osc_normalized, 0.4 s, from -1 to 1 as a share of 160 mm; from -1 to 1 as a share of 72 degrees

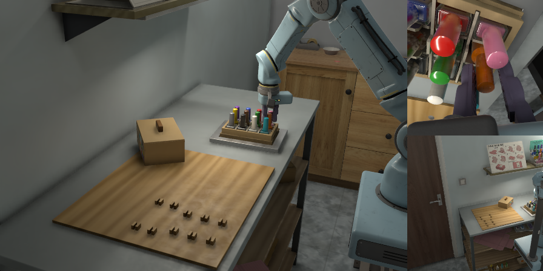R 506 -238 79, 0 0 -100, -85 -53 0, 23. Base. Camera 186 1133 634, 34 -85 -41, -93 -37 2

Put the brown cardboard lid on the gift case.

[0.048, 0.039, 0.241, 0.000, 0.000, 0.028, 0.37, 0.000, 0.000, 0.000]
